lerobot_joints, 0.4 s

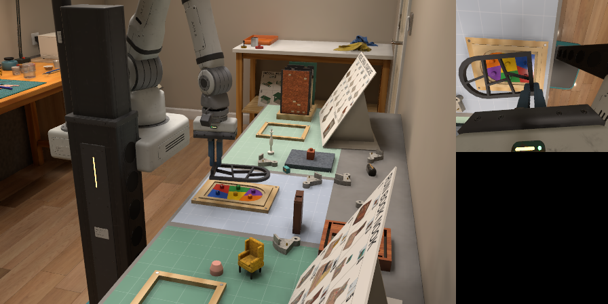R joints 115 22 139 0 19 53, -84 -305 86, 0 1 -100, -21 98 1, 7. Torso joints 499. Base. Camera -1211 -774 580, 87 33 -36, 36 -93 0
{"j1.pos": 115.2, "j2.pos": 21.8, "j3.pos": 139.2, "j4.pos": 0.1, "j5.pos": 19.4, "j6.pos": 52.5, "grip.pos": 7, "t1.pos": 499.3, "forward.pos": 0.0, "left.pos": 0.0, "turn_left.pos": 0.0}

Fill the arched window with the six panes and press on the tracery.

{"j1.pos": 115.4, "j2.pos": 25.6, "j3.pos": 140.9, "j4.pos": 0.0, "j5.pos": 13.9, "j6.pos": 60.1, "grip.pos": 0, "t1.pos": 499.4, "forward.pos": 0.0, "left.pos": 0.0, "turn_left.pos": 0.0}
